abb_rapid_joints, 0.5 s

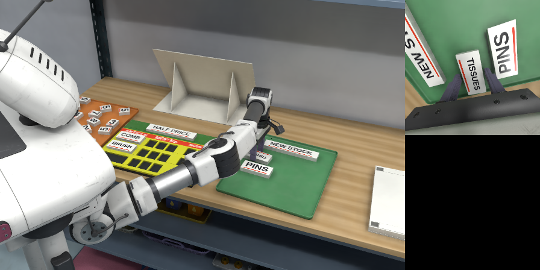R joints 17 100 -100 53 -76 88 102, 907 104 907, 0 1 -100, -93 -38 -1, 54. Torso joints 592. Base. Camera -7 -773 1801, 51 67 -55, 79 -61 -1
MoveAbsJ [17.4,100.3,-99.7,52.9,-75.8,88.2,102.4], vmax, fine, tool0;
g_MoveTo 54.1;
Set_torso [591.6];
Set_base [0.0,0.0,0.0];

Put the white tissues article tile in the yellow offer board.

MoveAbsJ [17.3,100.6,-99.6,52.8,-75.6,88.5,102.3], vmax, fine, tool0;
g_MoveTo 35.1;
Set_base [-0.1,0.2,0.0];
